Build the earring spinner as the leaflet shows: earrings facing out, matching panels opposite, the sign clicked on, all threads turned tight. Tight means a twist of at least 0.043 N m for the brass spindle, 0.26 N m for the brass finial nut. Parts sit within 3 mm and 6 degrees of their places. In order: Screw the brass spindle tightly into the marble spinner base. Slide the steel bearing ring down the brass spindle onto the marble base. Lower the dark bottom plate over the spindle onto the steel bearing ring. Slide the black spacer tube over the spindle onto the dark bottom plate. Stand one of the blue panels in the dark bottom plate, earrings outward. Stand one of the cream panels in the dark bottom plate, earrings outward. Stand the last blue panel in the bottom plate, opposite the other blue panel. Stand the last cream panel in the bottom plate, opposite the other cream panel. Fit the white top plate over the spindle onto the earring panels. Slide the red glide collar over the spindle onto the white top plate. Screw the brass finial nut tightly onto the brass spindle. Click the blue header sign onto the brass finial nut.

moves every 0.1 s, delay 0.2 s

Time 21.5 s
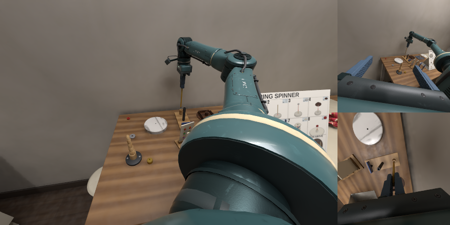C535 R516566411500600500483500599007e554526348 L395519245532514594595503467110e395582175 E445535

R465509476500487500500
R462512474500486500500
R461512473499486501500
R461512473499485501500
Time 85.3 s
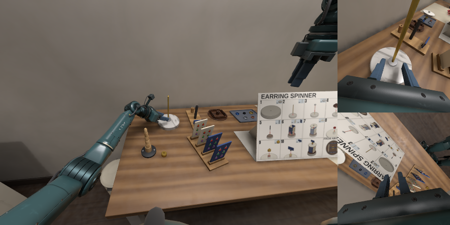C535 R604537346500600500454500411023e608497272 L492603389567556548559499419045e436585292 E495534

L500451500
L501450500e501479510
L500451500e503478510
L500456500
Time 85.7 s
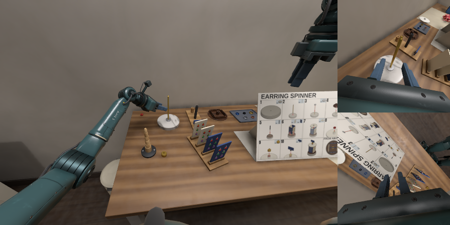C535 R604537346500600500454500411023e608497272 L490584388567556548559499419045e432579295 E495534

L500464500
L500475501
L500484501
L500492500
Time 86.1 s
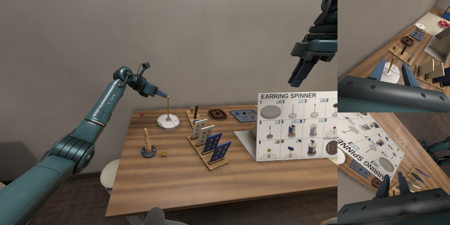C535 R604537346500600500454500411023e608498272 L490565388567556548558499419045e433569299 E495534

hold
L500500500
hold
B499500500
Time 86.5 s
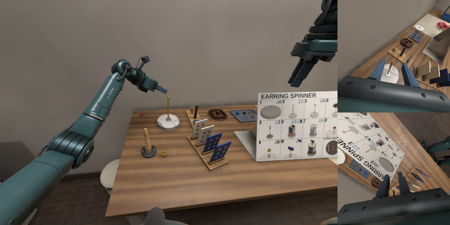C535 R604537346500600500454500411023e608498272 L490561388568556548558499419045e433567300 E495534

B490500500
B475500500
B462500500
B457500500
B462500500
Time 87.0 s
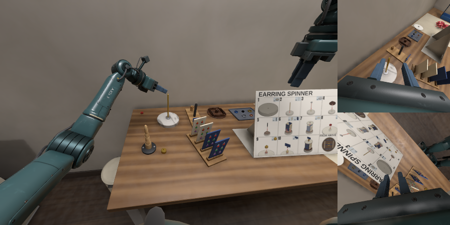C535 R604537346500600500454500411023e608497272 L490561388568556548558498419045e433567300 E495534

B476500500
B493500503
B503502513
B507505527
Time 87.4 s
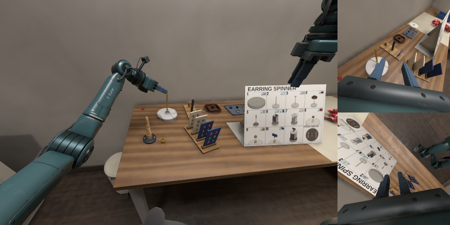C534 R604537346500600501454501411023e608498273 L490560388567556548558499419045e433567301 E495534

L499500500500500500500 B507507541
B508509552
B508511562
B509512569
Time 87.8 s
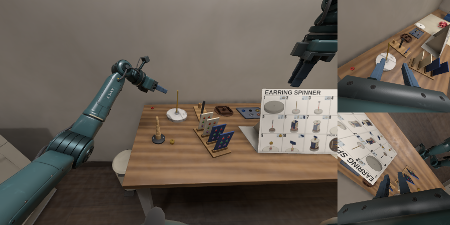C535 R604537346500600500454500411023e610498269 L490561388567556548559499419045e435567301 E495534

B510513572
B510513571
B509512568
L500500500 B508511562
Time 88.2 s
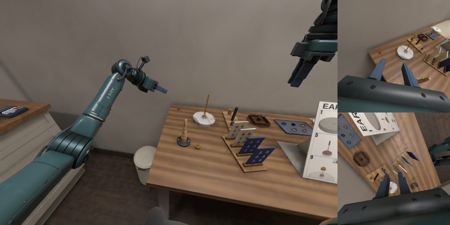C535 R604537346500600500454500411023e610498268 L490561388567556548559499419045e436567301 E495534

B507509553
B506507542
B504505528
B502502514
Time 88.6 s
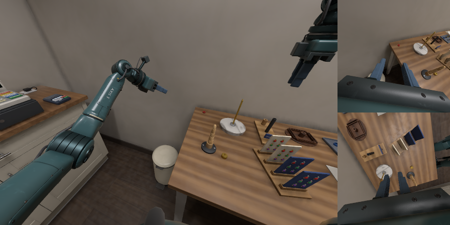C535 R604537346500600500454500411023e610497270 L490561388568556548558499419045e435567301 E495534

hold
hold
hold
hold
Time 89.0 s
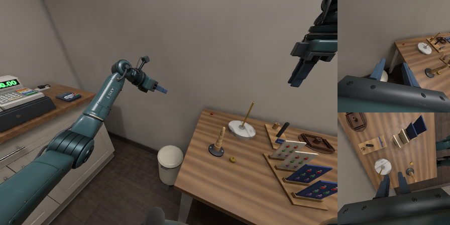C535 R604537346500600500454500411023e608497272 L490561388567556548558499419045e433567300 E495534

hold
E488499
E462497
E428493
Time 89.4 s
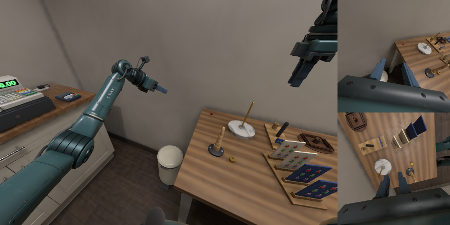C535 R604537346500600500454500411023e608498272 L490561388567556548559499419045e433567300 E495534

E399490
E384489
E388490
E411492
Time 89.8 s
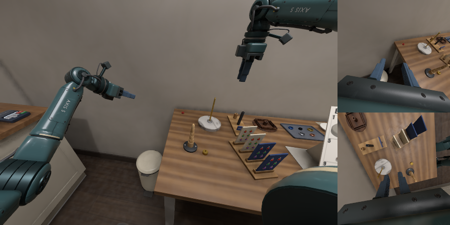C533 R562538372500600500483500401023e589498303 L441561377549556566581499441045e414567276 E477533

E446495
hold
hold
hold
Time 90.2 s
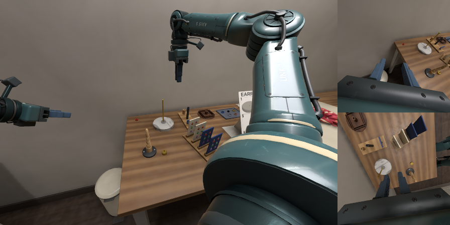C531 R506538384500600500519500402023e556499330 L391562346522556580596499474045e402568242 E456531

hold
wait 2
R501500501501499499522
R503500502502497497500
R505500504504495494500
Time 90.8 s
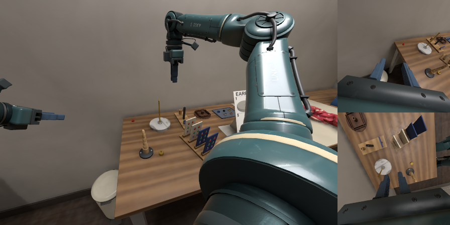C531 R504539385500600501522501402025e554499331 L389562344521556580597499475045e402568240 E455531

R506500506506492492500
R507499507507490490500
R509499508507490489500
R509499509508489489500
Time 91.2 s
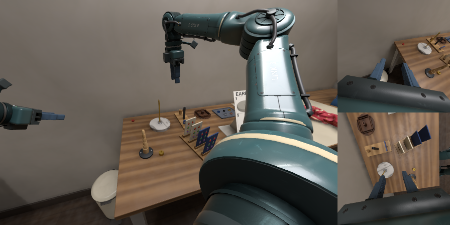C531 R506539387509599508531505405045e553498330 L389562344521556580597499475045e402568240 E455531

R508499510509489489500
R508498509508489489500
R508498509508489488500
R508498509508489488500
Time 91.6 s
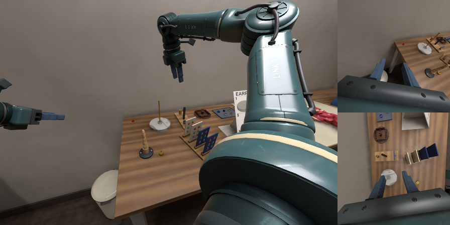C531 R510538391523595523547510412045e552496328 L389562344521556580597499475045e402568240 E455531

R508498509508489489500
R508498509508488489500
R508498509509488489500e507499497
R507498509509489489500e507501498
